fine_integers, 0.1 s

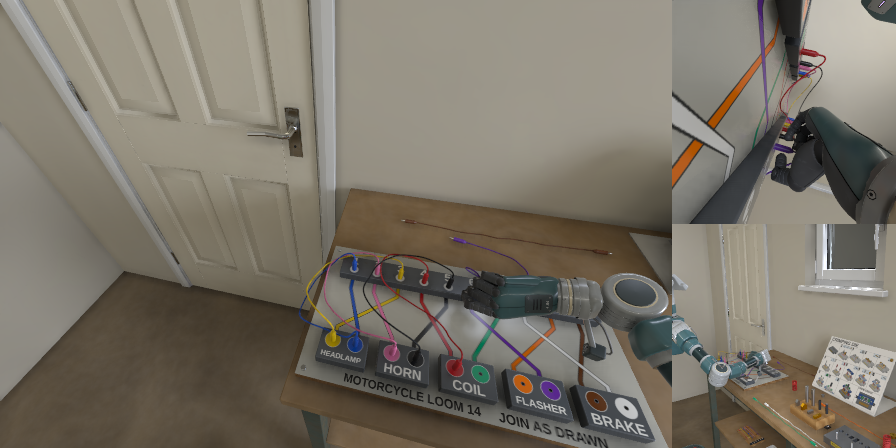R 523 -166 899, 66 59 -47, -64 76 6, 12, tips 18 28 107, 17 66 108, 6 43 72, -10 41 62, -21 39 56. Base. Camera 133 15 1391, 70 18 -69, 24 -97 0
52346,-16589,89881,-6877,19828,4878,1173,1769,2791,10670,1730,6606,10802,609,4322,7207,-987,4119,6199,-2146,3939,5599,0,0,0

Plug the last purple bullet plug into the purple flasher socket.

51997,-16900,90210,-6875,19831,4880,1182,1779,2836,10679,1727,6603,10796,607,4317,7413,-989,4083,6374,-2152,3931,5793,2,-19,-1
